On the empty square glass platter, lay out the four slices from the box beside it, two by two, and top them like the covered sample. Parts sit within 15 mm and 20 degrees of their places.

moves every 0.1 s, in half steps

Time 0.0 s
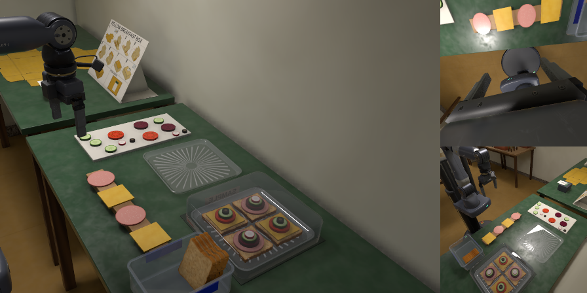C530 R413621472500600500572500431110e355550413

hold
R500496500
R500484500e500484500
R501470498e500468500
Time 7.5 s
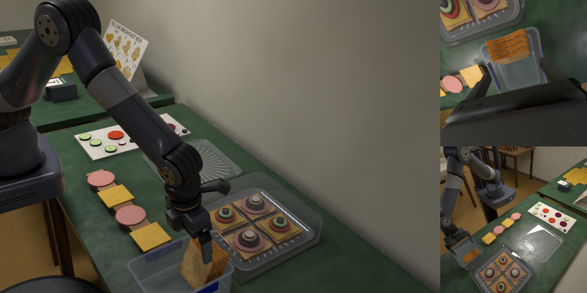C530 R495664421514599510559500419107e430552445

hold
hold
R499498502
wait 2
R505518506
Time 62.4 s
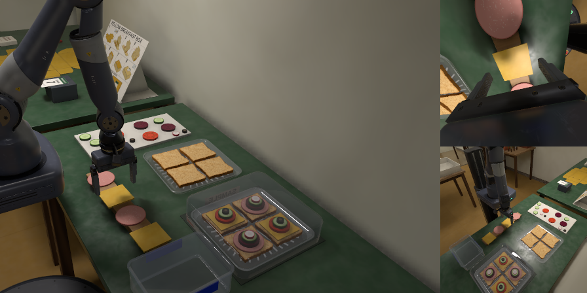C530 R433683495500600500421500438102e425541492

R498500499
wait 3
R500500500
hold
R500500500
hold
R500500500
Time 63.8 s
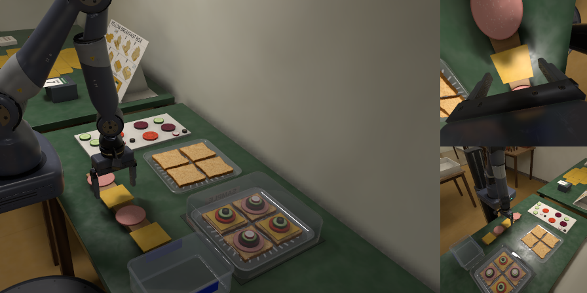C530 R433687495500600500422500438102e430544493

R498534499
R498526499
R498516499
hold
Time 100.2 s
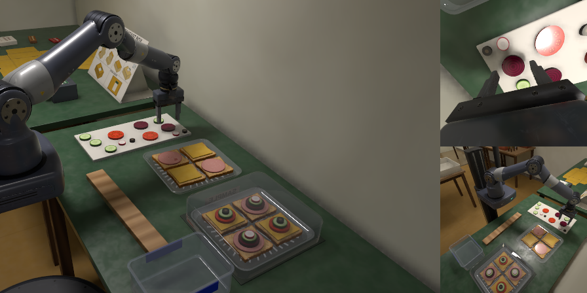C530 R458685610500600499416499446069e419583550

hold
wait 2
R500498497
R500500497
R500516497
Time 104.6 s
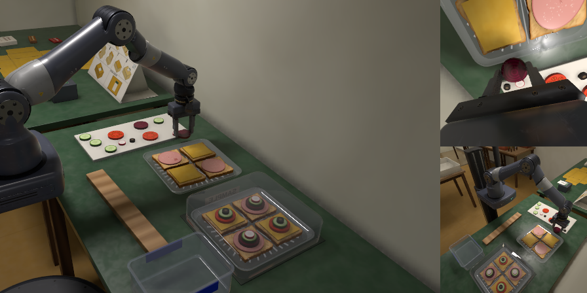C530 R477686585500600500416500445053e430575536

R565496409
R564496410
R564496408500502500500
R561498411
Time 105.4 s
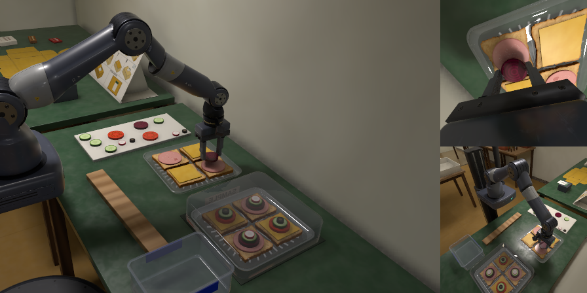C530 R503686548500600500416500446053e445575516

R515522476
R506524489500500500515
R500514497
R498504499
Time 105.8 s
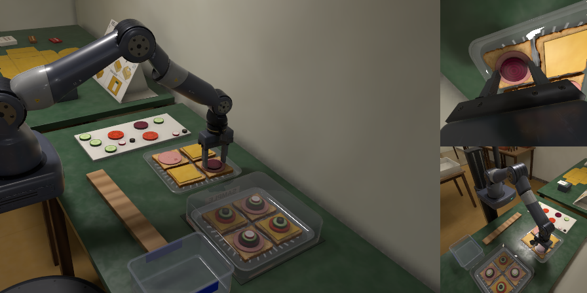C530 R505691545500600500416500446067e447579515

hold
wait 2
R491482506
R476468515500500500503
R448470536
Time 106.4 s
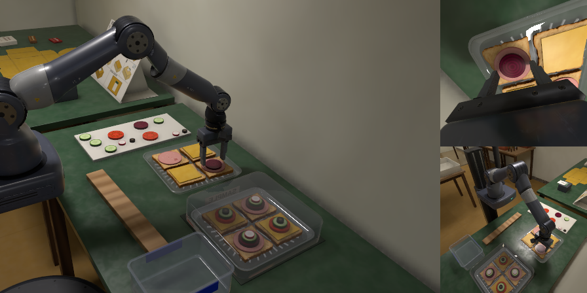C530 R503688547500600500416500446069e445576516

R424482556
R410490565
R408496566
R408498566
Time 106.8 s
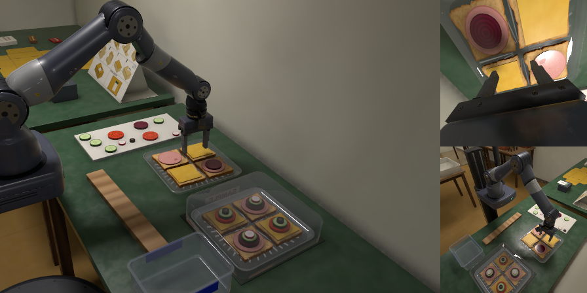C530 R485685560500600500416500446071e436568524

R410498565
R408498564
R410498565500500500500
R410500565
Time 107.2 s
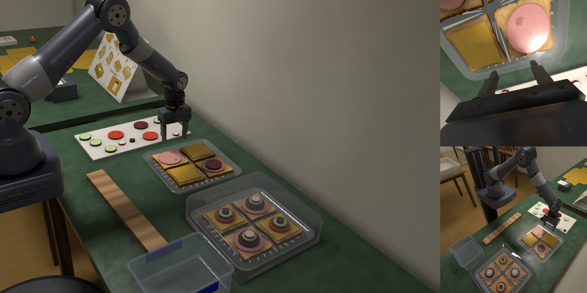C530 R466685575500600500416500446071e426565533

R410498565
R416498560
R425498554
R445498537
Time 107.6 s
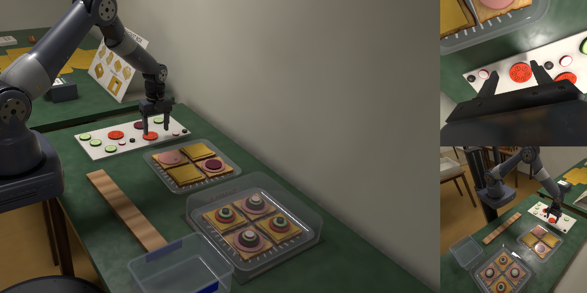C530 R448686589500600500416500446071e416564541

R466498522
R484498508
hold
hold
hold
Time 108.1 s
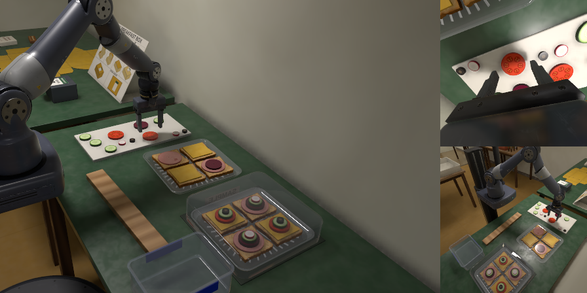C530 R443686592500600500416500446071e413564543

hold
hold
R501498498
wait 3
R500514497
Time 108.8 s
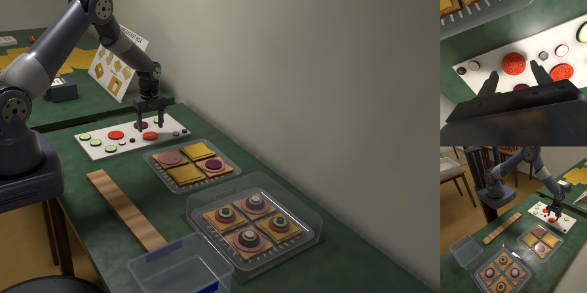C530 R443686592500600500416500446071e413564543

R500532497
R500538497
R500532497
R500520497
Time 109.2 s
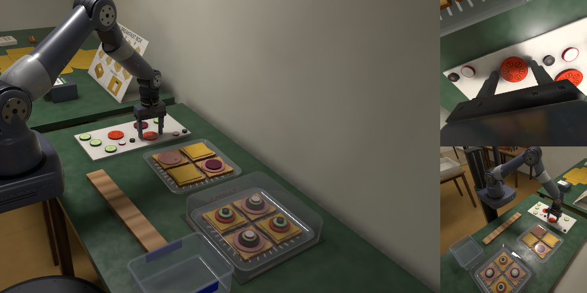C530 R443694592500600500416500446071e415569545

hold
hold
R498496496500500500483
hold
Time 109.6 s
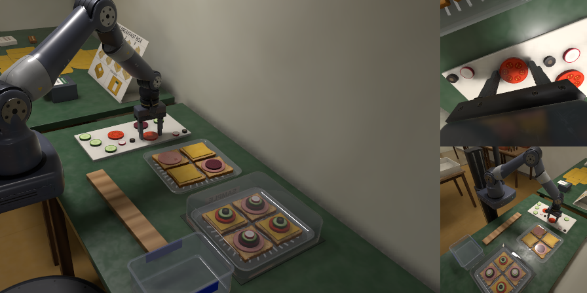C530 R443694592500600500416500446060e415570546

hold
hold
R500500497500500500497
hold
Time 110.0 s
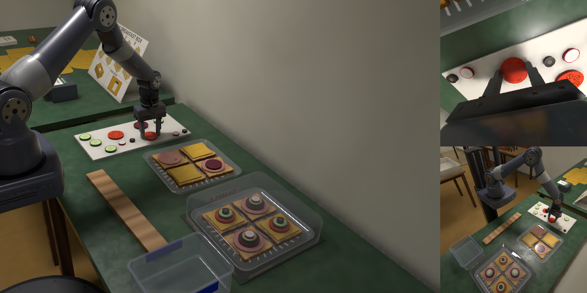C530 R443694592500600500416500446052e415570546

R500496497
R498482499
R500468500
R501464498
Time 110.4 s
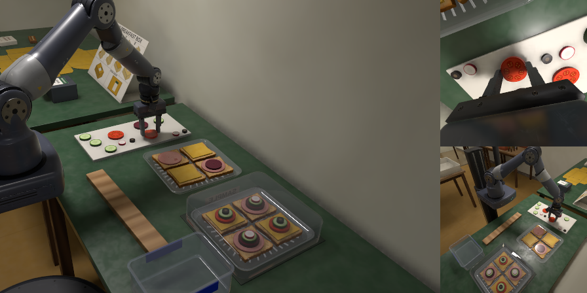C530 R443689592500600500416500446052e414568545

R500472497500500500503
R500482497
R500492497500500500497
R500498497
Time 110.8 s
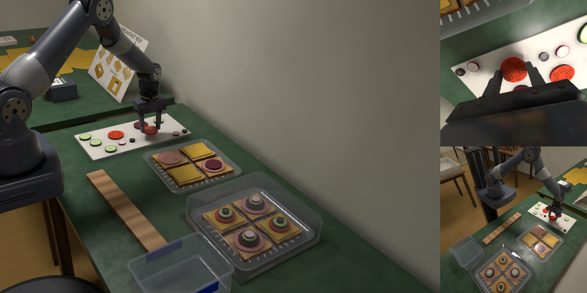C530 R443687592500600500416500446052e414565544

hold
hold
hold
hold
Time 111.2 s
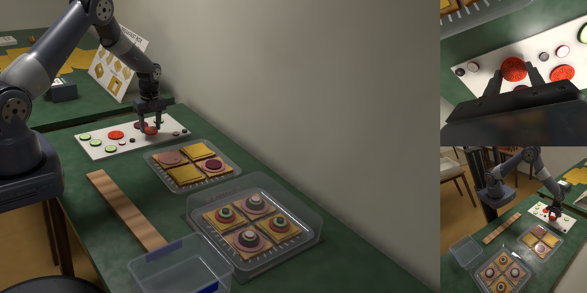C530 R443687592500600500416500446052e414565544

R512498481
R525498459
R541496431
R554496411
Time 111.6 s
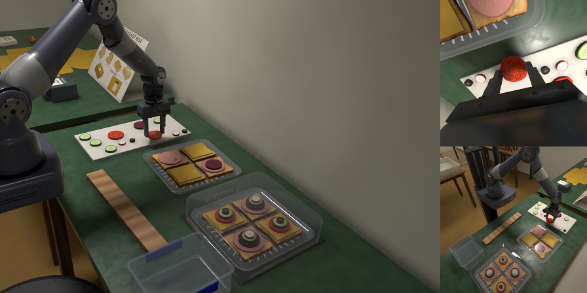C530 R450687581500600500416500446052e417563540

R561496401
R560496403
R559496404
R561496401
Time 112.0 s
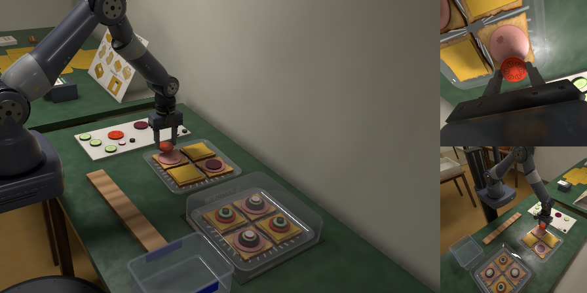C530 R463686561500600500416500446052e426560528

R563496402
R562496404500500500500
R556498407
R554500411
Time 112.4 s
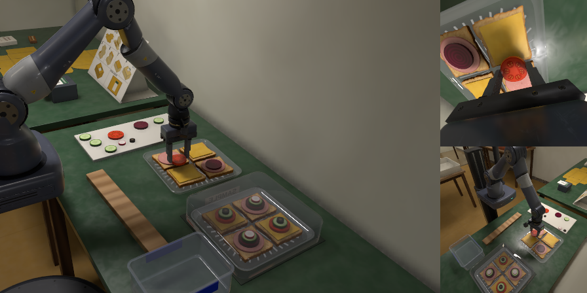C530 R476686540500600500416500446052e434558516

R542506429
R530514450
R516522472
R507522488501500498517
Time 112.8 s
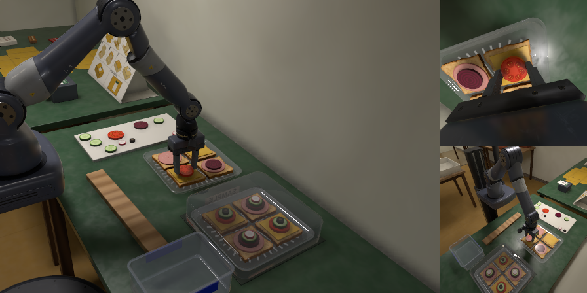C530 R482690531500600500416500446052e439561510

R502514497
hold
hold
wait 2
R498500499
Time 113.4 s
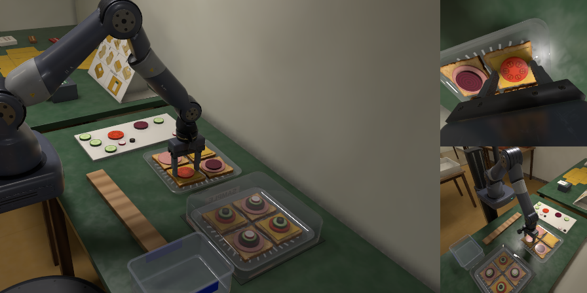C530 R482691531500600500416500446069e440562510

hold
R497500500
R497500500
hold
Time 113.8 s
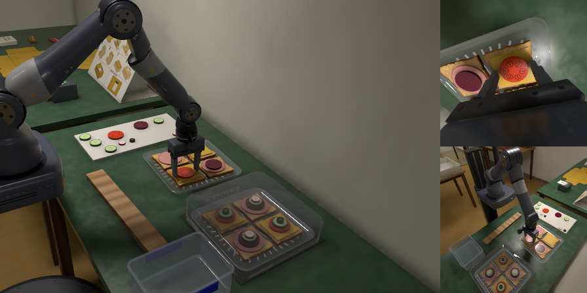C530 R482691531500600500416500446069e440562510

hold
hold
R491482506
R477466518
R449470539
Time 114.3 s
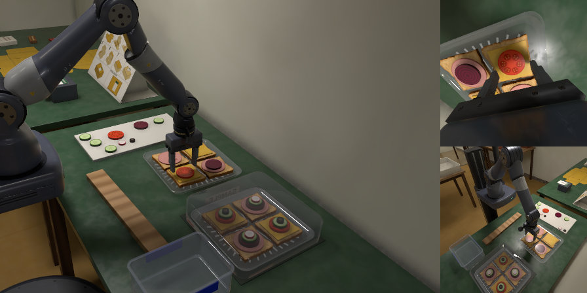C530 R479687534500600501416501446069e438559510

R424484558
R412492569
R410496570
R410498570499500502500
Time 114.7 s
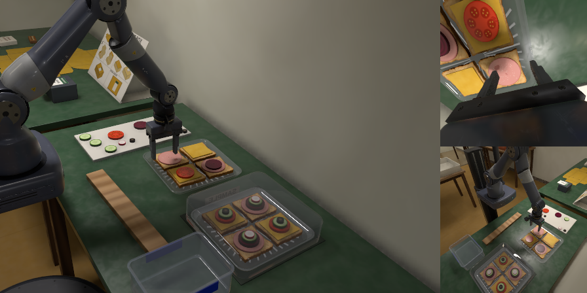C530 R463686547500600500416500446069e428555520

R413498570
R412500569
R412500569
R412498569
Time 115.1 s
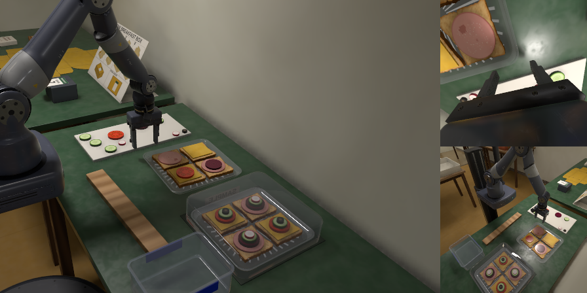C530 R443686563500600499416500446069e417554531

R413498570
R414498568
R413500567
R416500567
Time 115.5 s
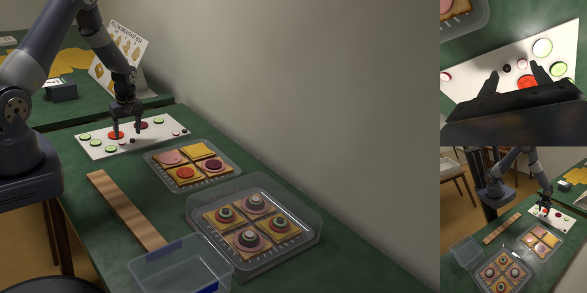C530 R422686580500600499416500446069e405554540

R422498562
R441498546
R461498529
R482498514
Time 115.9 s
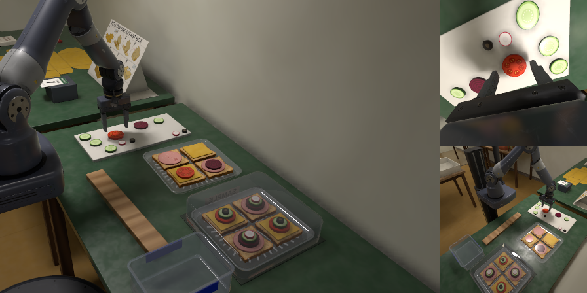C530 R411686589500600500416500446069e396556545

hold
hold
hold
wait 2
R501498496
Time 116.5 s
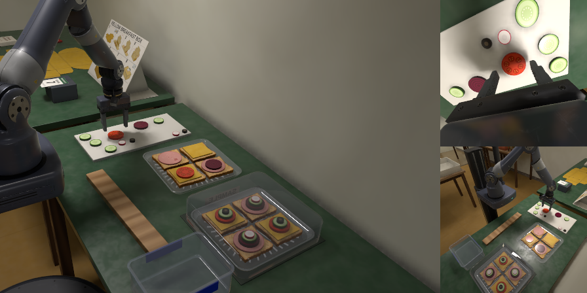C530 R411686590499600500416499446069e396556546

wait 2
R501498498
hold
R500500497
R498516499
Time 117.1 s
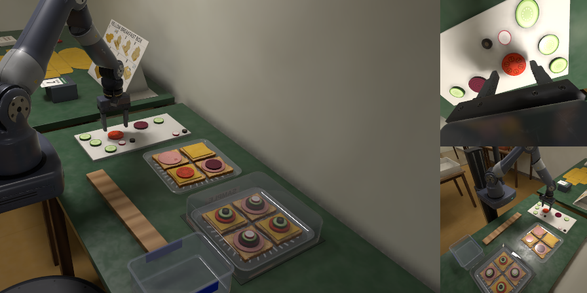C530 R411686589499600500416499446069e396556546

R498532499
R498536499
R500532497
R500518497501500498500
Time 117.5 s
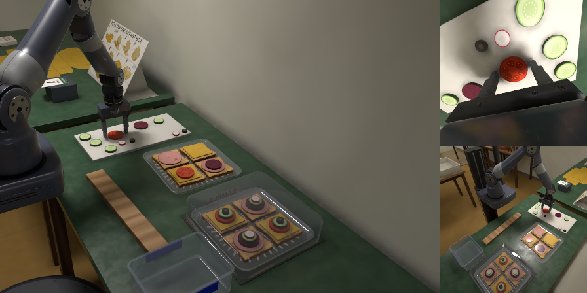C530 R411694590499600500416499446069e397561549

R500506497
hold
R501498498500500500484
hold
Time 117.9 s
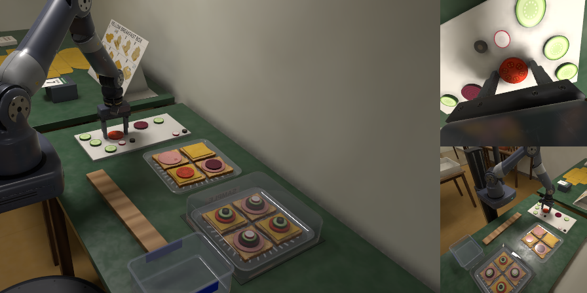C530 R411694590500600500416500445064e397562550

hold
R498498499
hold
hold
R500496497
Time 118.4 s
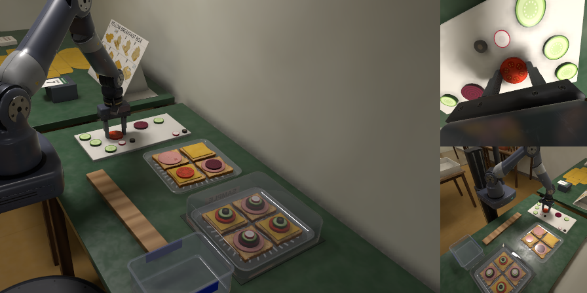C530 R411694590500600500416500445054e397562550

R500482497
R501468498
R500466497
R500472497
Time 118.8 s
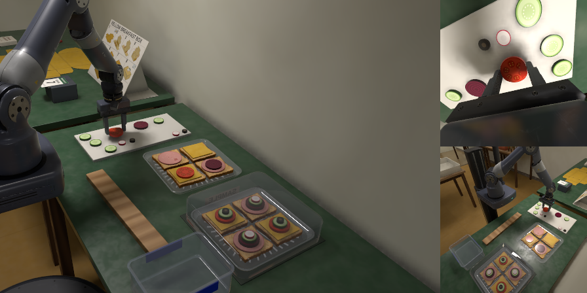C530 R411689590500600500416500445054e396558547

R500484497
hold
hold
R520498493
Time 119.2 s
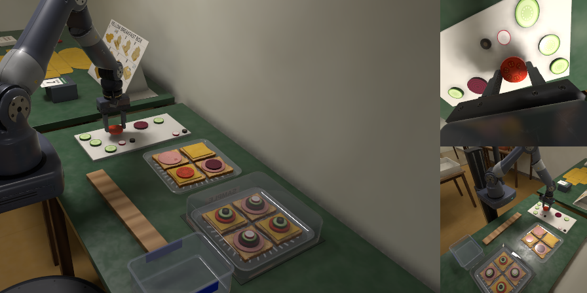C530 R411687590500600500416500445054e396557546

R542498487
R573496479
R595496473
R606496471
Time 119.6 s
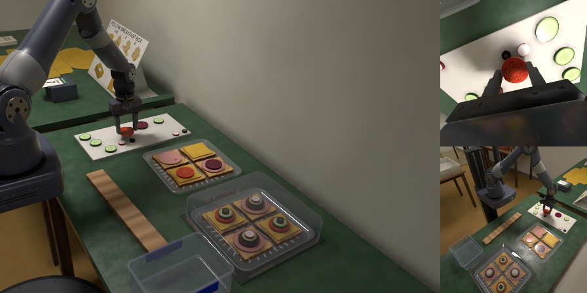C530 R425687586500600500416500445054e405558543

R606498471
R609498471
R607496470
R607494470
